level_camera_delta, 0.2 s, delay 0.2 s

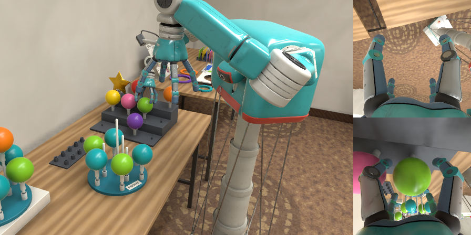R -121 694 1640, -8 92 -37, 52 -28 -81, 103, tips 0 -58 123, 59 0 123, 0 59 123, -58 0 123. L -1 279 749, 0 100 0, -25 0 97, 126, tips 0 73 123, 73 0 123, 0 -73 123, -73 0 123. Base. Camera 1602, 3 43 90, 100 -7 0

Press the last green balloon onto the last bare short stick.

R498525489500500500491t500503500i493500500m500492500r508500500 L500500500 B500500500
